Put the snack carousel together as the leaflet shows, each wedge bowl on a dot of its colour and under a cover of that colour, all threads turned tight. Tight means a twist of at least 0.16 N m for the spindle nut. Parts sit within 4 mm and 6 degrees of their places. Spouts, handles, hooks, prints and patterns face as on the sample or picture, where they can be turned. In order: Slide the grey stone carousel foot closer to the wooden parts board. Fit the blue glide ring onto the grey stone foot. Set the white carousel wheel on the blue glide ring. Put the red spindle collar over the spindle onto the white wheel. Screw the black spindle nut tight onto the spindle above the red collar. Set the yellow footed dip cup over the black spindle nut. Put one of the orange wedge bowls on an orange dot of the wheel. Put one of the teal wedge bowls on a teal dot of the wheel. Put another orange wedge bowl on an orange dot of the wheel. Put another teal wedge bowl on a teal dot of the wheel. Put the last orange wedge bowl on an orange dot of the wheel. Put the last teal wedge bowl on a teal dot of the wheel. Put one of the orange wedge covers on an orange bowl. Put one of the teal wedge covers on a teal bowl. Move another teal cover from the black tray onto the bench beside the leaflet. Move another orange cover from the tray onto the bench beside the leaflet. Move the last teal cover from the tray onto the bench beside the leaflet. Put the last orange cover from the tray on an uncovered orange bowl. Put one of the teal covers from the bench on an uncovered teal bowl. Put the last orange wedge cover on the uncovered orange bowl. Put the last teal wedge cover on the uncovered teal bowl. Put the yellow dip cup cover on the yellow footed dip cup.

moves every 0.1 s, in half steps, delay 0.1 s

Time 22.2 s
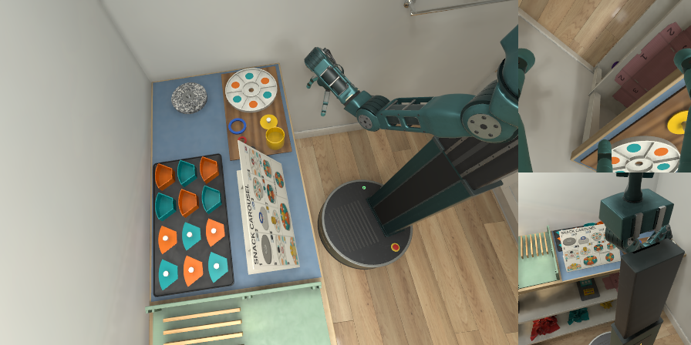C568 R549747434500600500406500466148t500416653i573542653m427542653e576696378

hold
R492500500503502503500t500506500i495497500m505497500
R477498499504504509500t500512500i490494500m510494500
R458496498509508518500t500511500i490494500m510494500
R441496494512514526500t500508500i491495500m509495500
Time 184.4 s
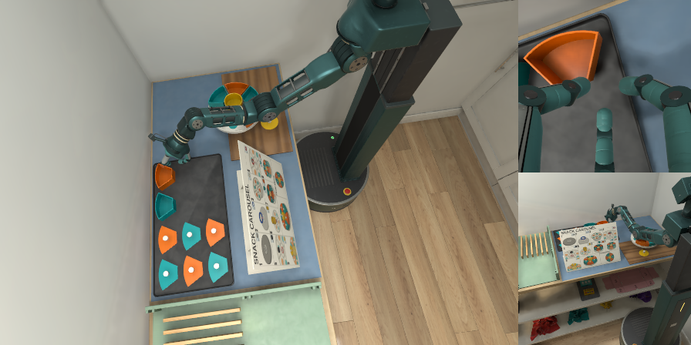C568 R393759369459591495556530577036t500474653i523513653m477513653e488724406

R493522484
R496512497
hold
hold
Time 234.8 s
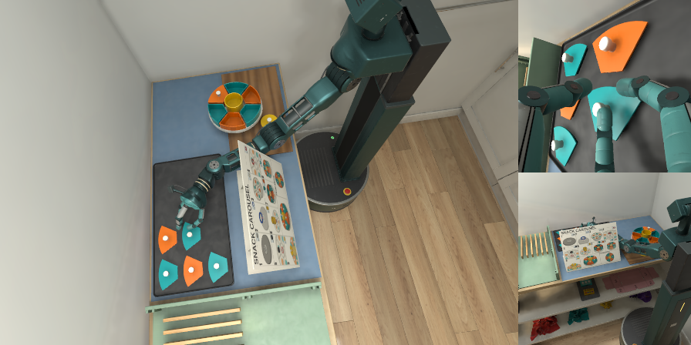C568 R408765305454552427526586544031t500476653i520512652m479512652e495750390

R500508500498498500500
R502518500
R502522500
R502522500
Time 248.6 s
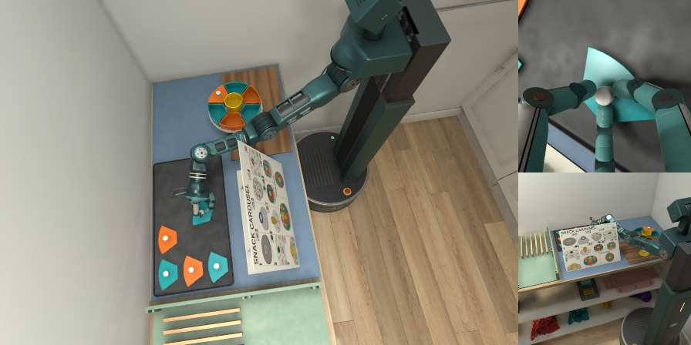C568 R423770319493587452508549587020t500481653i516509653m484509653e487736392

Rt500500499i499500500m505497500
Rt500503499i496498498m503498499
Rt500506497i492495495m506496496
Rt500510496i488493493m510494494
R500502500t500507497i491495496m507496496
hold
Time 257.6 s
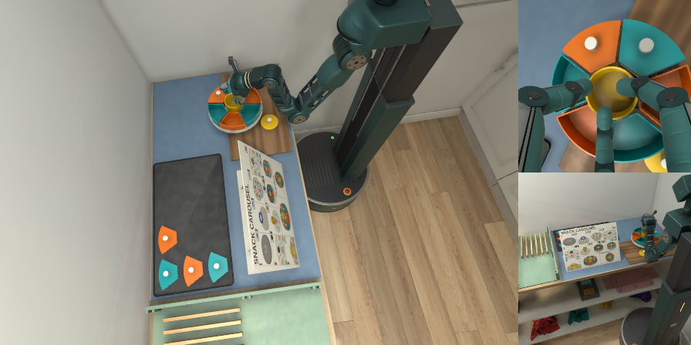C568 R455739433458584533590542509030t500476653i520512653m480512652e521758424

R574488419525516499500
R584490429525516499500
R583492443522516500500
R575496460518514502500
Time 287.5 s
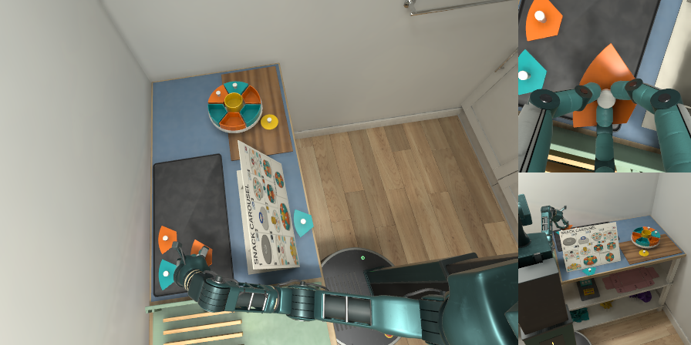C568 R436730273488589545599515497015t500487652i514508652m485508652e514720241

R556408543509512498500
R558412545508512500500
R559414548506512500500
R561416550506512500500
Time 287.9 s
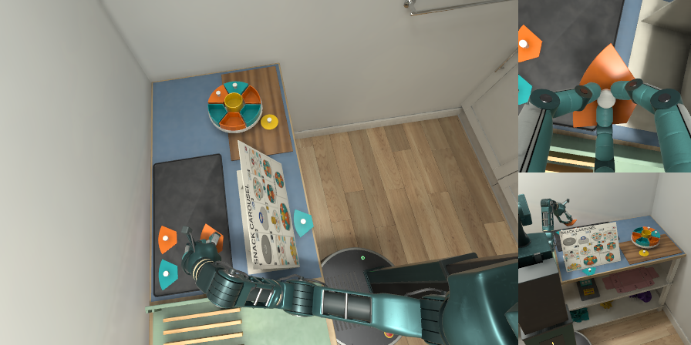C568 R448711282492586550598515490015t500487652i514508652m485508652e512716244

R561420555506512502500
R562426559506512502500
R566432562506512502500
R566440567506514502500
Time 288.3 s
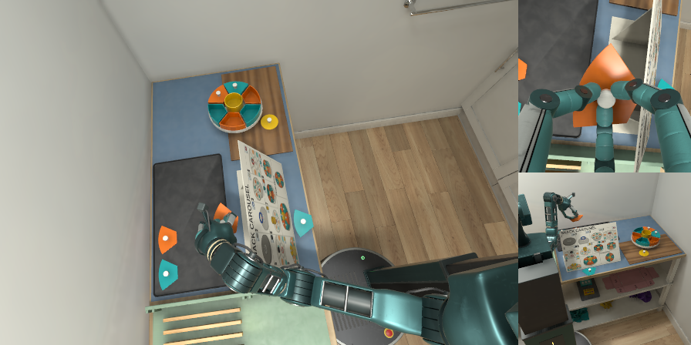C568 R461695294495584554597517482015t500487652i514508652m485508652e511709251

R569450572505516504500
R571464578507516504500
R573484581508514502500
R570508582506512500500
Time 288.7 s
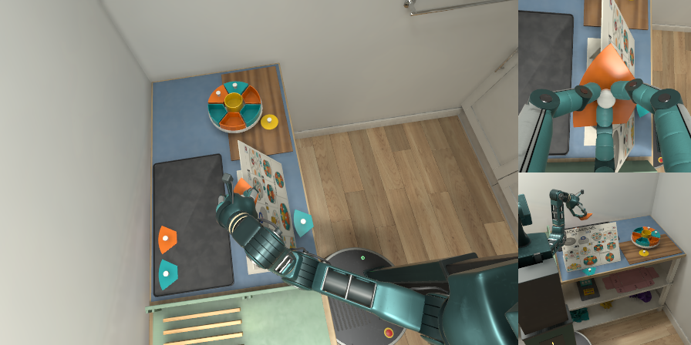C568 R476686309499581558594521473015t500487652i514508652m485508652e513705261

R566530581502510499500
R560554575499508496500
R556570566496506493500
R550582558494502492500
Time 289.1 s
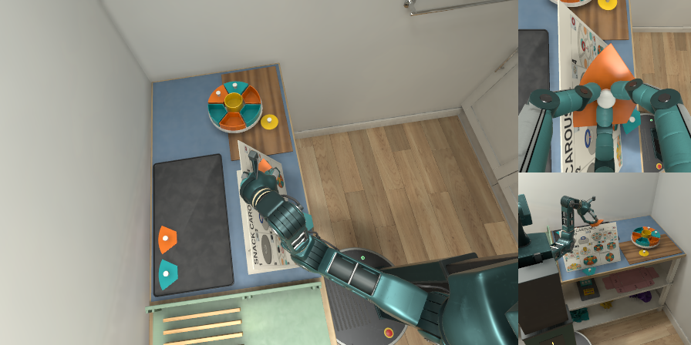C568 R489694325504581559592520467015t500487652i514508652m485508652e521711273

R545588552492500492500
R543592546491498493500
R543596539490494493500
R540598534489490495500
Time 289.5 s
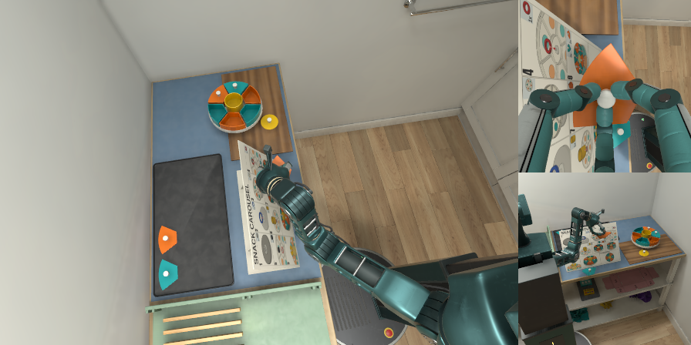C568 R499713336508584554593513467015t500487652i514508652m485508652e532724280

R541600532488488497500
R540602526486486498500
R540604520484482499500
R538606511483478501500
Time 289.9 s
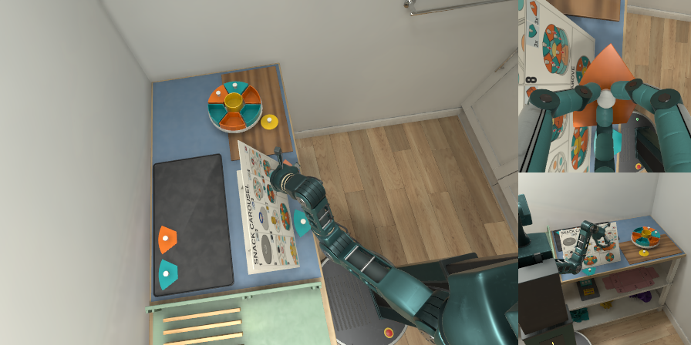C568 R507734342506588547596507475015t500487652i514508652m485508652e545736282

R537604502482474505500
R533594493483470510500
R531584486484470514500
R526572480485472517500
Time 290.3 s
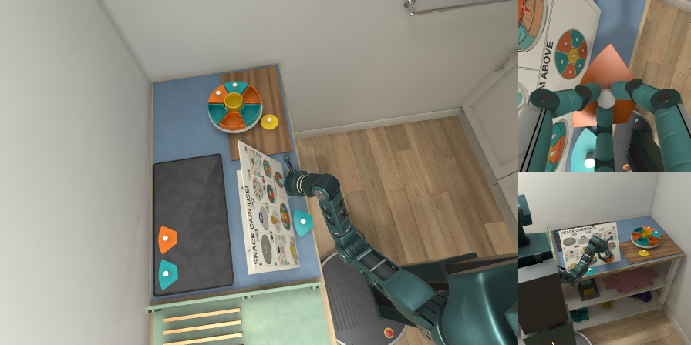C568 R515755342494593536599510493015t500487652i514508652m485508652e560747280

R520562481485474515500t500507497i489495495m511495495
R511546484491482510500
R505532491496492505500i489495495m511495495
R501516496498498501500i489495495m511495495
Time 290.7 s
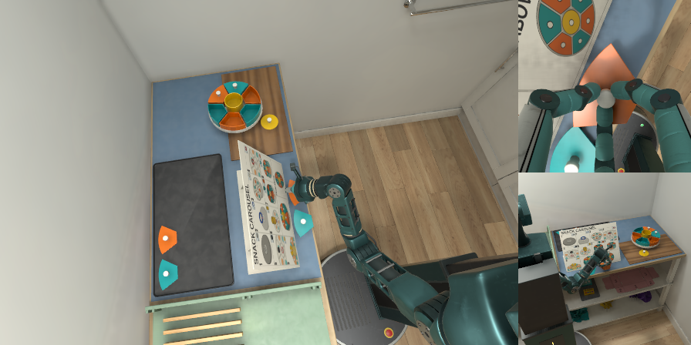C568 R518767338480595526598519507015t500486652i514508652m485508652e570753276

Ri489495495m511495495
Ri489495495m511495495
Ri489495495m511495495
R500500500m511495495
R502506501502500501500m511495495
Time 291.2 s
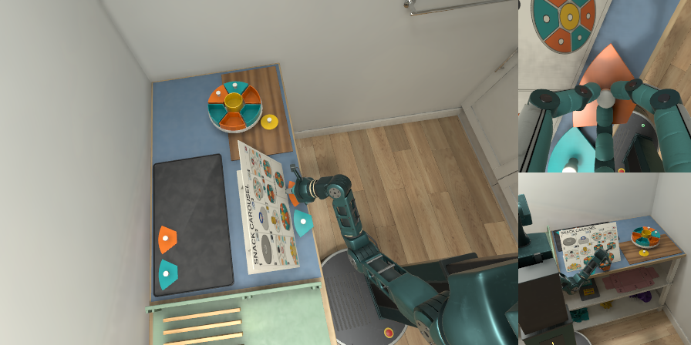C568 R518768338480595525598519507015t500486652i514508652m485508652e570754275

R502514499504500501500m511495495
R502516499504502501500m511495495
R500514500m511495495
Rm511495495
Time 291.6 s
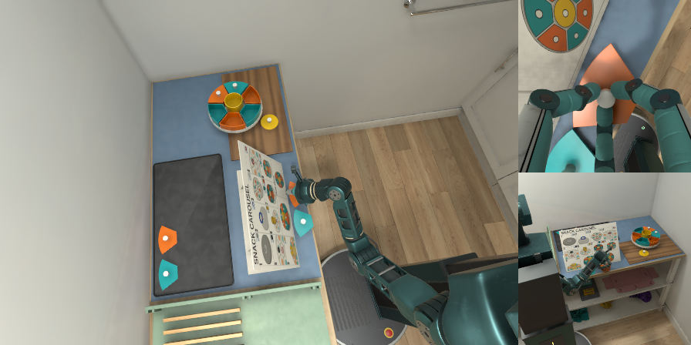C568 R518771338480594527598519507015t500486652i514508652m485508652e571755273

R500504500i489495494m511495494
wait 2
Rt500506498i492496496m508496496
R500502500t500502499i497499499m503499499
Rt500499500i501500500m499500500
Rt500499500
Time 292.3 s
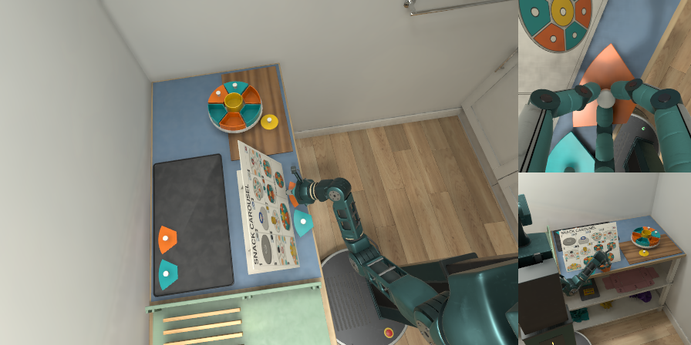C568 R518772338479594527598519507016t500486652i515508652m485509652e572756273

R500500500t500498500i501501500m498501500
R501496498t500498500i502501500m498501500
R502482494t500494500i504502500m495503501
R500464492502500501500m495503501
R492436485504502501500t500496500i502501500m498501500
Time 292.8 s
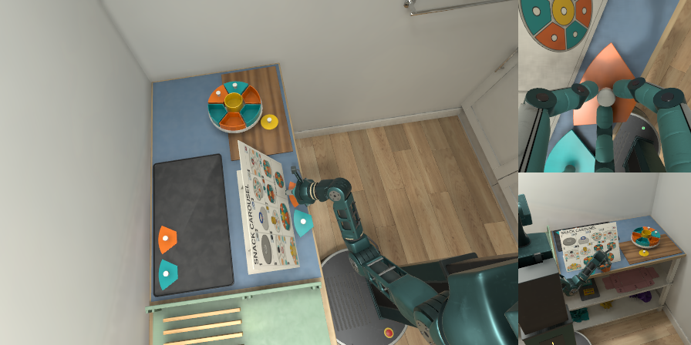C568 R518770337480594527598519507022t500482653i517510652m482510652e571756273

R481410480503506503500t500497500i502501500m499501500
R471398479505508505500
R462396479507508506500
R455396481507508506500
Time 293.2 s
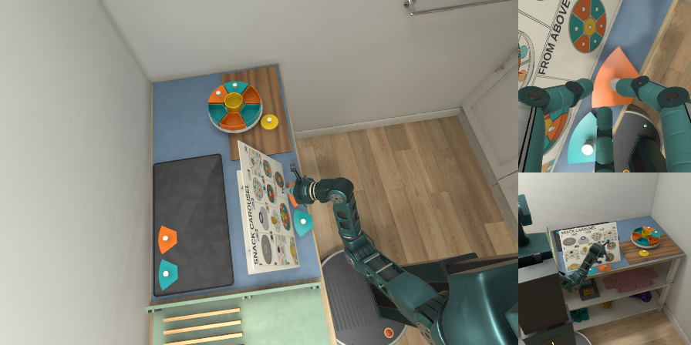C568 R515754334478593531598521504030t500477653i520512652m480512652e566752277

R452398480506508508500
R450398480506510508500
R448402479507510506500
R444402478507508506500
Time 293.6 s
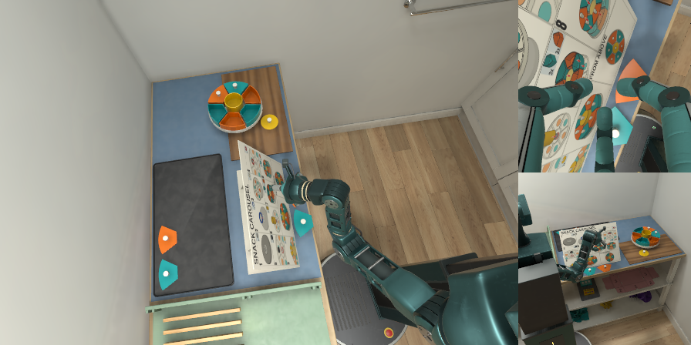C568 R505732330476590536596526499031t500477653i520512652m479512652e555743283

R442404477507508506500
R441404475507508506500
R440406470505508504500
R437410466504508501500
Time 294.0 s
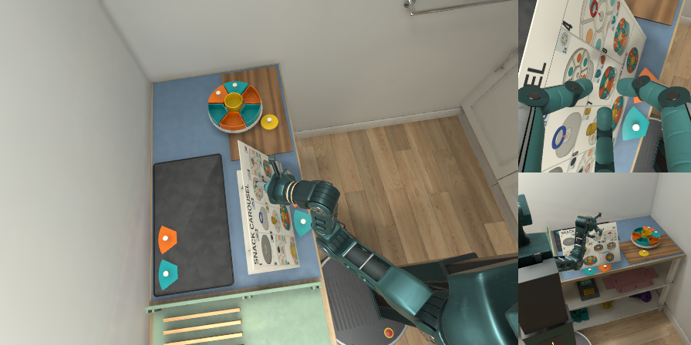C568 R493712325475587542595530494031t500477653i520512652m479512652e540729284

R434416461504508501500
R428426453502506499500
R422438445
R413458440501502498500
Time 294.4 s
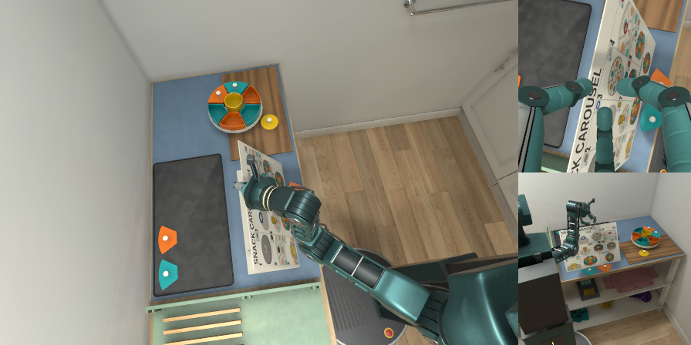C568 R479694317477586545595531490031t500477653i520512652m479512652e525713279

R408478436499502498500
R406498434498502499500
R408510435497500503500
R412524436496498507500
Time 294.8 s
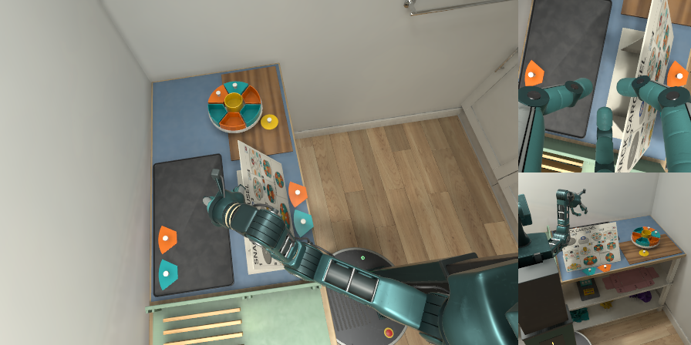C568 R461689304479587544595529488031t500477653i520512652m479512652e514703266

R417534435497496512500
R419544435496494513500
R420550436496492515500
R424558439498490516500
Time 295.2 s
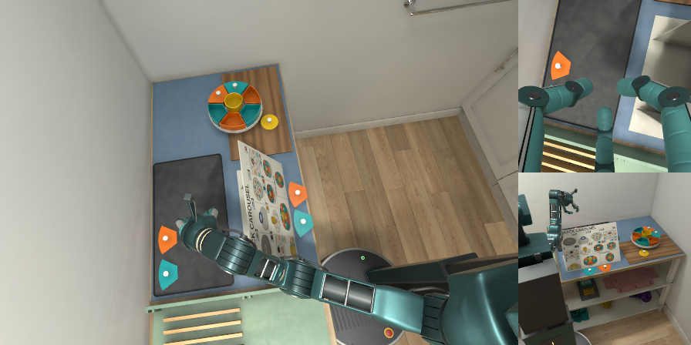C568 R442695290473587541593534489031t500477653i520512652m479512652e511705255

R426562439500488515500
R428564440503484513500
R430566441503482513500
R431570443503482513500
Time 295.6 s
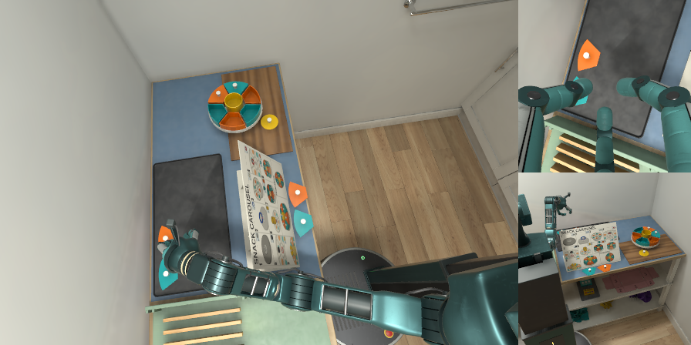C568 R426707278461584538590543497031t500477653i520512652m479512652e511712247

R432572447501482513500
R433574452498484514500
R433574456496484515500
R441568467489486516500
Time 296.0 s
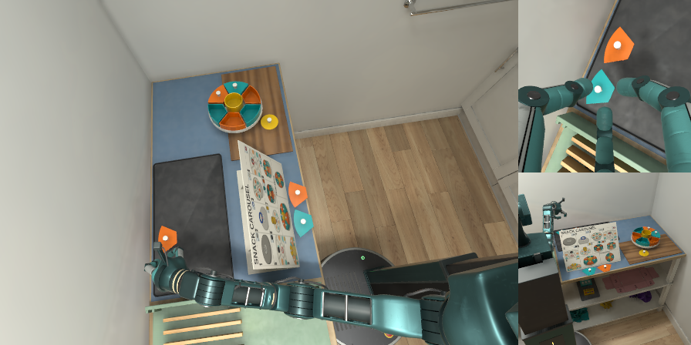C568 R411722266450580533586551508031t500477653i520512652m479512652e513717242

R452560480487488515500
R467542491488492511500
R480524496490496507500
R490508499
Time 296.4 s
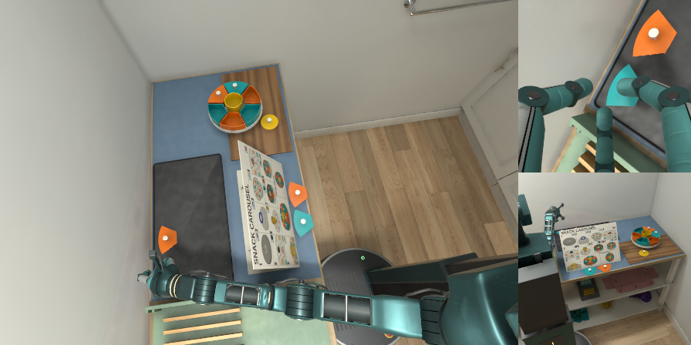C568 R401735260440577523580559511031t500477653i520512652m479512652e513718242

hold
hold
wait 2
R500502500
R500508500e500508500
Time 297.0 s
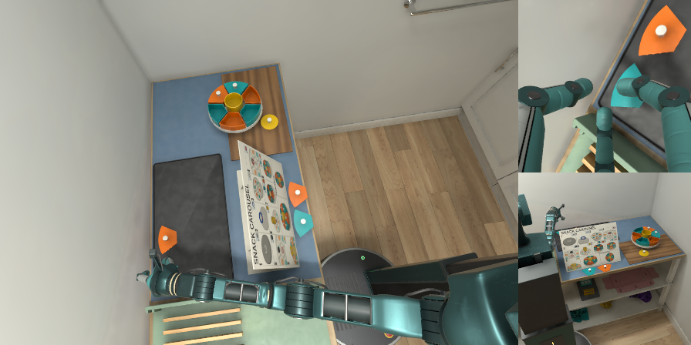C568 R399736260439576520579561509031t500477653i520512652m479512652e513717242

R500522500e500522500
R500538500e500538500
R500550500e502546501
R500556500e502548501
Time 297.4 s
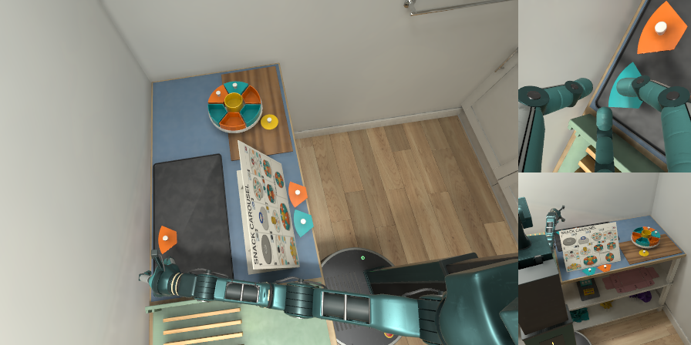C568 R399741260439576520579561509031t500477653i520512652m479512652e513721242

R500548500e502544501
R500542500e500542500
R500540500e500542500
R500540500e500544500
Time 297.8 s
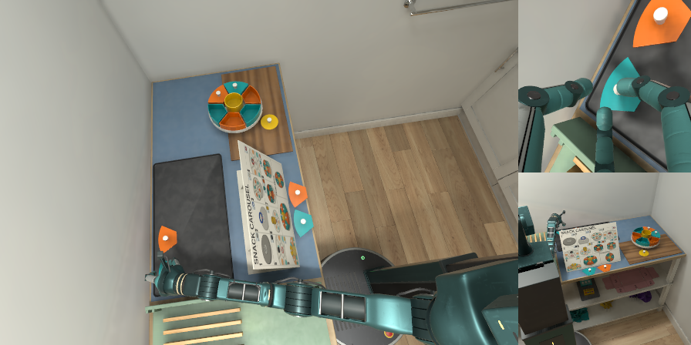C568 R399751260439576520579561509031t500477653i520512652m479512652e513730242

R500544500e500546500
R500546500e500546500
R500540500e500544500
R500526500e498536499
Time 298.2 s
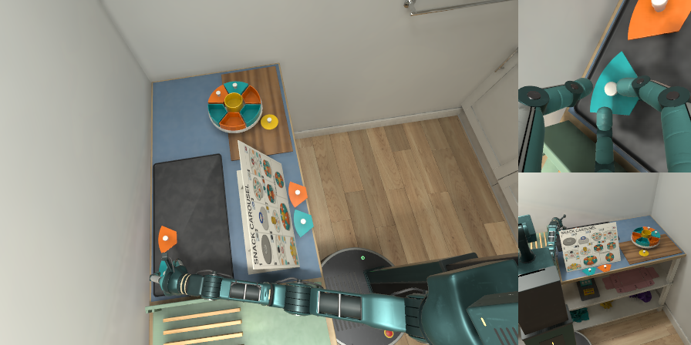C568 R399761260439576520579561509031t500477653i520512652m479512652e513740242

hold
hold
hold
hold
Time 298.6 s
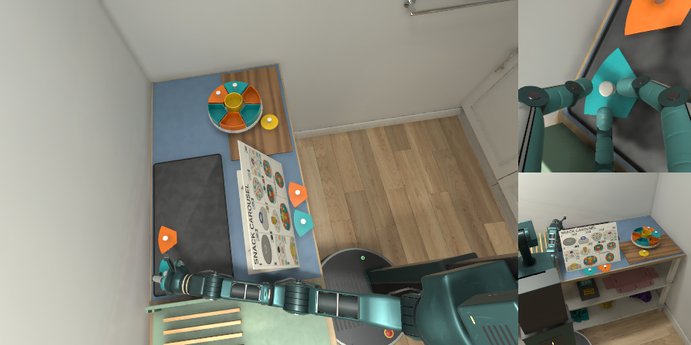C568 R399764260439576520579561509031t500477653i520512652m479512652e513744243

hold
R494510500500500494500
R489518501499500489500
R489520501499498487500
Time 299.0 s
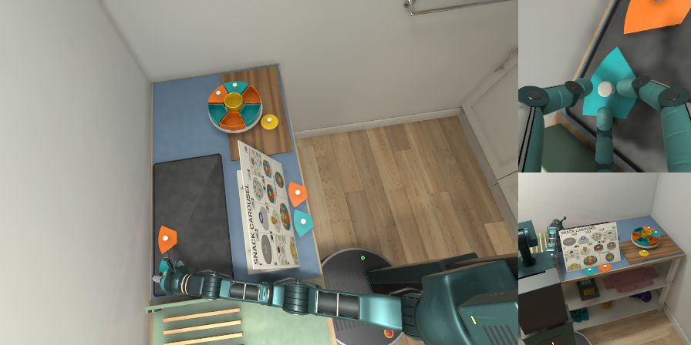C568 R398765260441578520581559509031t500477653i520512652m479512652e512743243

R493522502499498489500
R495518503
R500516500
hold
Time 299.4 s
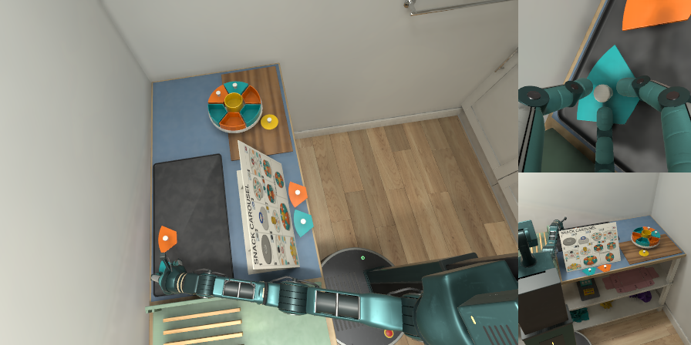C568 R397769261445582519584554510031t500477653i520512652m480512652e509735243

hold
R500504500
hold
Rm498501501
R502504501501500498500m498501502
R512504501503500490500m497502502
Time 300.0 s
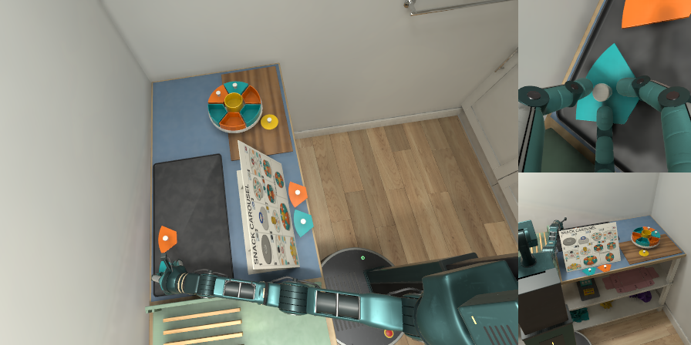C568 R397770260445581519584554510030t500477653i520512652m481511652e509735243

R527504501505498483500
R539504501507496475500
R550504500509496469500m495503502
R554504501507496467500
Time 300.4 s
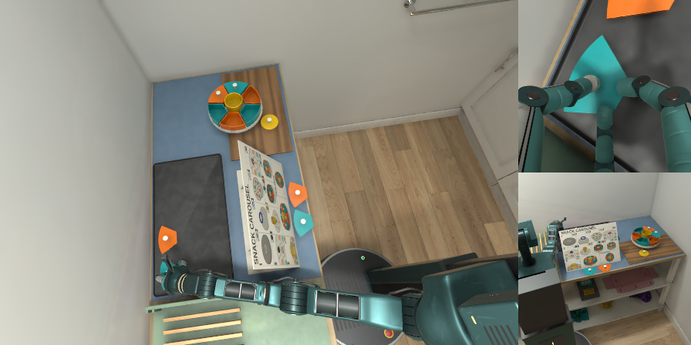C568 R404770261456587521590542513031t500475653i520512652m481511652e510737243

R554508501507496467500
R545510502506496471500m499501500
R533514501504498478500t500505498m502499499
R518518501502498486500t500507498
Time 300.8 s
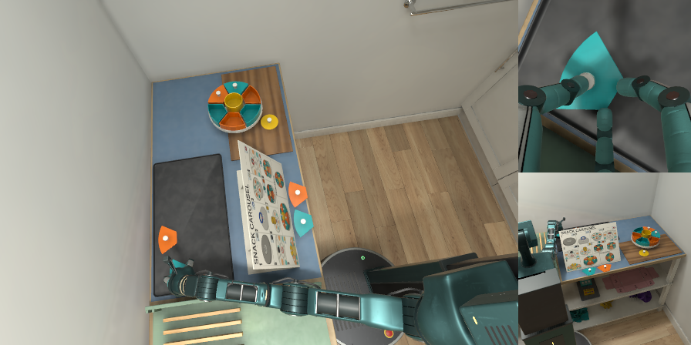C568 R413768261471593525595525517036t500472654i520512652m477513654e510737242

R508518500t500507498
R504518501500500492500t500507498
Rt500507498
Rt500506499
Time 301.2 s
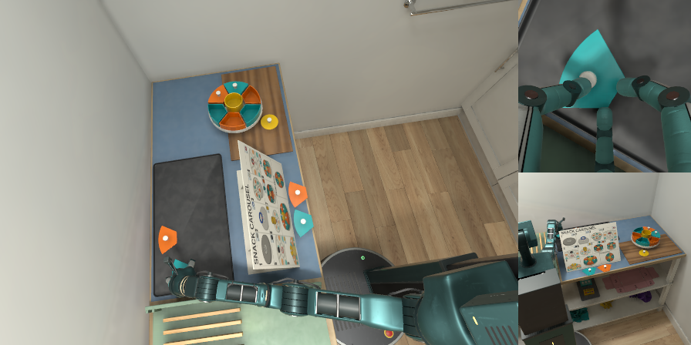C568 R415768260474593525596522518032t500475652i520512652m479512653e510737242

R503516503
R503502503
R501486502499502498500t500506499
R492474500492506508500
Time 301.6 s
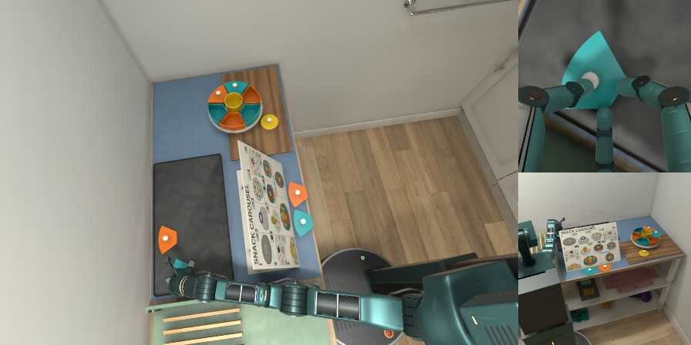C568 R415768261475594525596521517030t500479652i520512652m479512653e509736242

R483466495484508520500t500498500
R483482495486508519500t500496501
R484502498490504512500t500496501
R490508499496502505500
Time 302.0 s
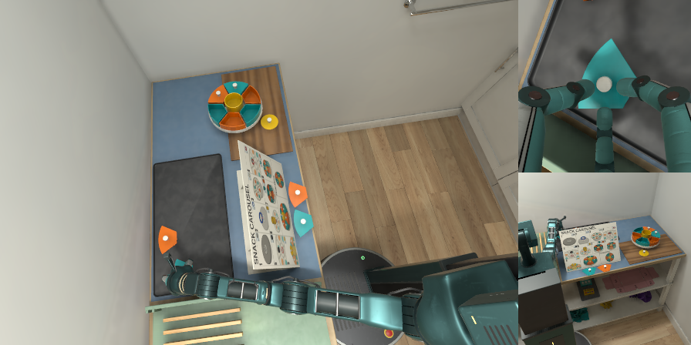C568 R412763260466592518594532510030t500478652i520512652m479512653e510737243

hold
R501500498t500499500
hold
hold
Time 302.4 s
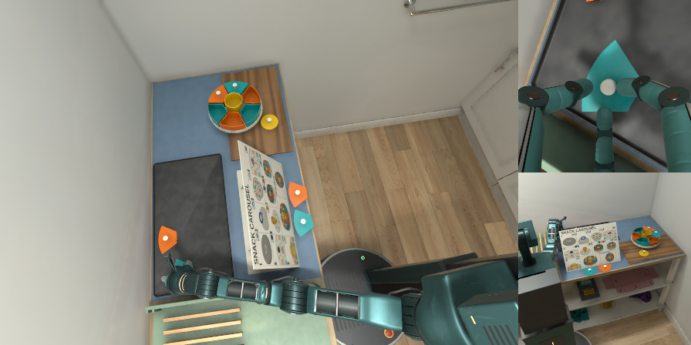C568 R411764260465592518594534510031t500477652i520512652m479512653e510737243

hold
R499508504
R500516506
R500524506
R496526505500498500500t500502500i498499500m503498499
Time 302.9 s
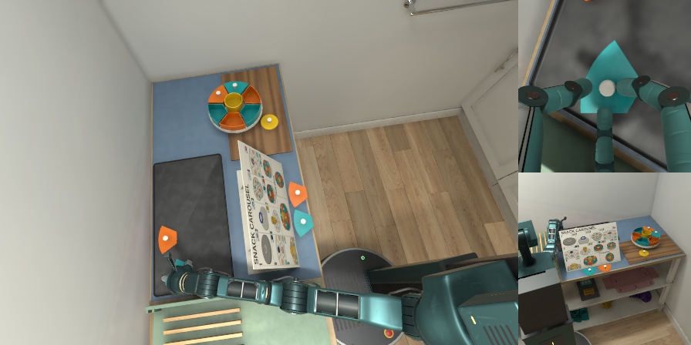C568 R411766260465592518594534510031t500476652i520512652m479512653e510738244

R495522505t500505500i496498500m505497499
R495514503m505497500
R498508501t500505500i496498500m504498500
Rt500504500i496498500m503498500
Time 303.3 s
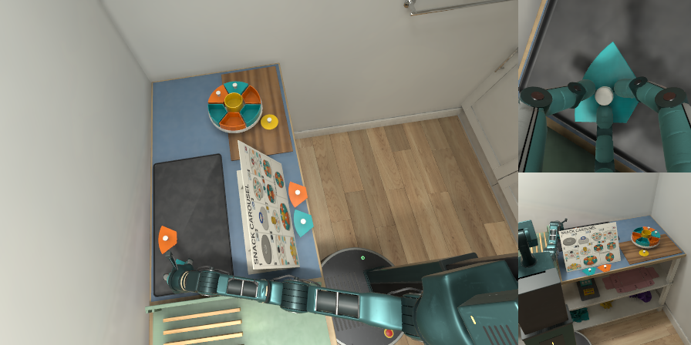C568 R410770261465592517594534510023t500480652i518510652m483510652e510738244

Rt500504500i496498500m503498500
Rt500499500i496498500m499500500
Rt500503498i496498498m503498498
Rt500507497i493496496m507496497
Rm507496497
hold
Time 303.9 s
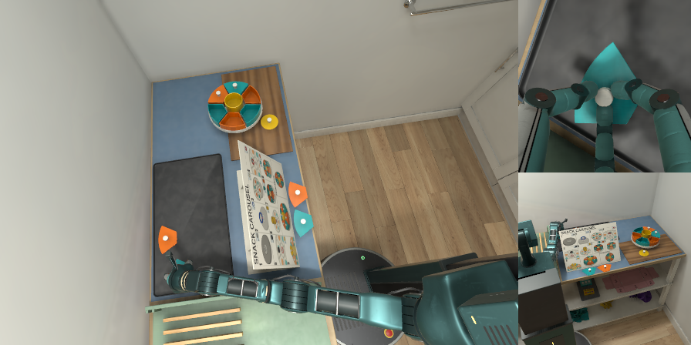C568 R410771261465592517594534510016t500483652i514508652m486508652e510738244

R500498500
R500484500i493496496
R504464501502502499500m507496496
R510434501505506495500t500506497
R518408501511508491500m507495496
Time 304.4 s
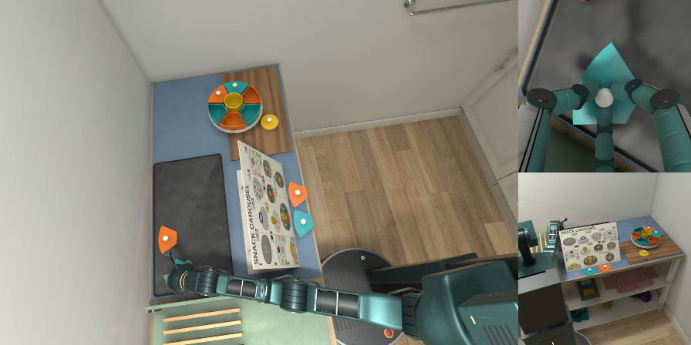C568 R410768261465592518594533510015t500484652i514508652m486508652e510737244

R526394503513510489500t500507497i492496496m508495496
R533394507514512487500i492495496m508495496
R539396515512512487500m509494496
R542396522510510488500t500508496i491495495m509494495
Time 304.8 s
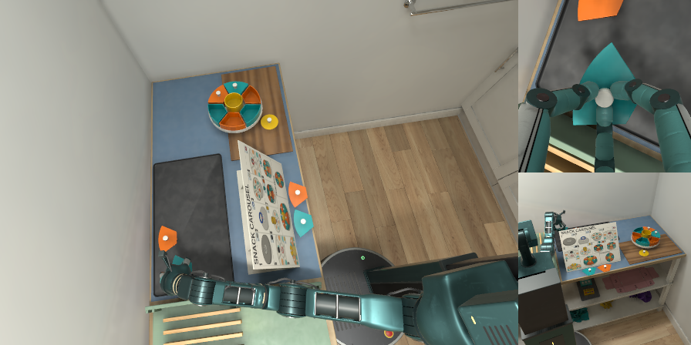C568 R416748263474592528596526506015t500484652i514508652m486508651e507727242

R546400528507508490500m509494495
R550406535505506491500m509494495
R553410540502504492500t500507497m509494495
R556414545500504494500
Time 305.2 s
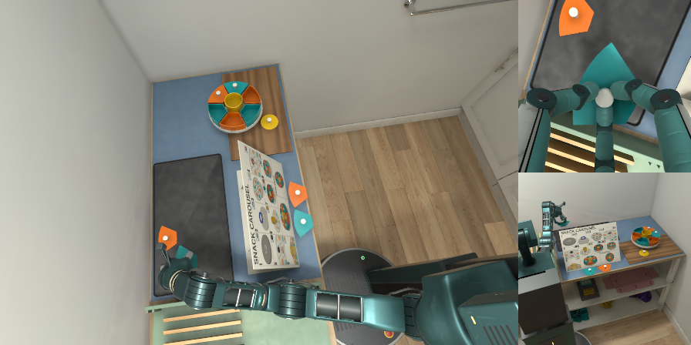C568 R425727268482592534598518501015t500484652i514508652m486508652e505716243

R559418550
R561420555496502499500
R564426560494502500500
R566432562493500502500
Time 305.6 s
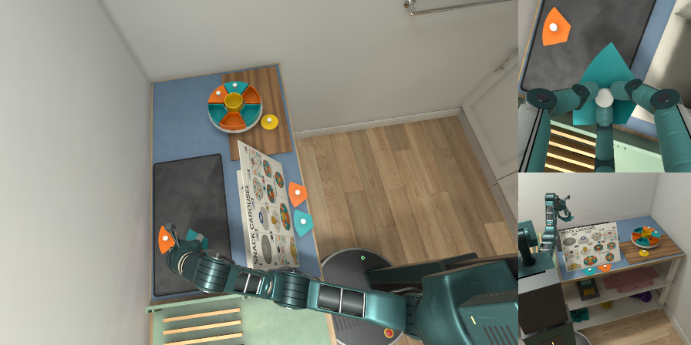C568 R437709279485593534599516499015t500484652i514508652m486508651e506708250

R566440567493500504500
R570442570492498506500
R571450572492498508500
R572454575491498510500
